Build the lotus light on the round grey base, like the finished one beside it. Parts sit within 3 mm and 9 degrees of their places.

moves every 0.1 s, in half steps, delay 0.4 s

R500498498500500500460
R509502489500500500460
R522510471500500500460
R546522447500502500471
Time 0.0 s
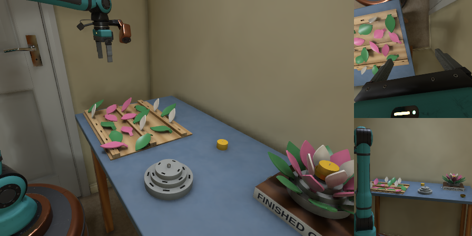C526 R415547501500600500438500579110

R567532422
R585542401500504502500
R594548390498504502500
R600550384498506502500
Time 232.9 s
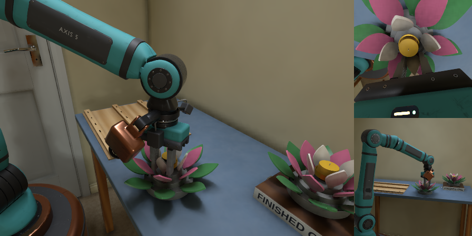C526 R492587355497600495590500457031

hold
R496498502
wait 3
R496498500500500500515
hold
hold
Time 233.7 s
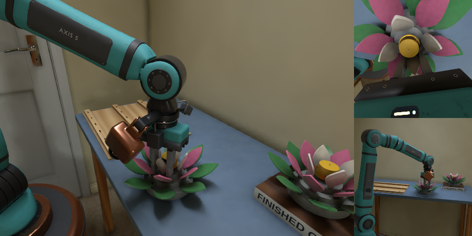C526 R492587355498600495590500457031

hold
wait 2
R498478502
R498460502
R498442506
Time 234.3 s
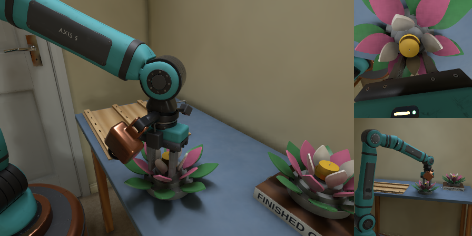C526 R492587355497600495590500457046

R497440512
R497440520
R494442526502500498540
R494442532502500498540
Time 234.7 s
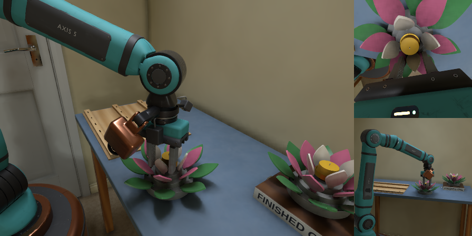C526 R492582355497600495590500457046

R494444536502500498540
R493440544502500498535
R495432552504500498500
R492414564506500498500
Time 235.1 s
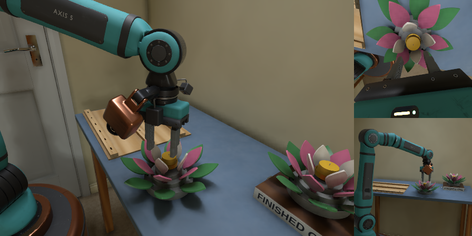C526 R491572359498600496590500457075

R491404574506500498500
R489412567
R492432554504500498500
R496460530
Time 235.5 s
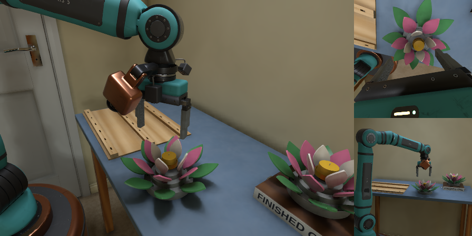C526 R491561368499600497590500456110

R497480514
hold
hold
hold
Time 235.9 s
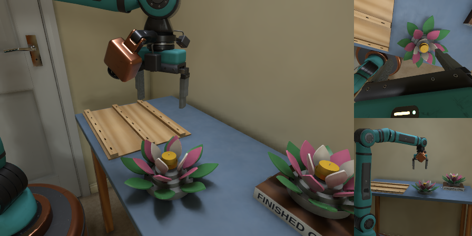C526 R490548378500600499590500456110

hold
hold
hold
hold
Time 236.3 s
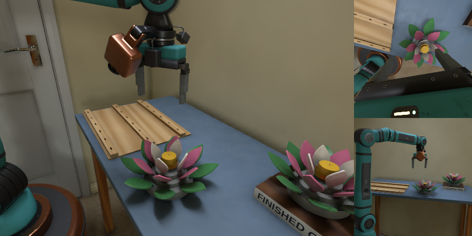C526 R490548378500600500590500456110

hold
hold
hold
hold
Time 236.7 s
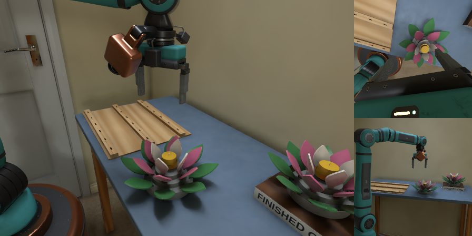C526 R490548378500600500590500457110

hold
hold
hold
hold
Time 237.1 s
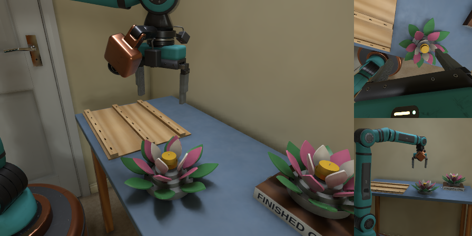C526 R490548378500600500590500457110

done
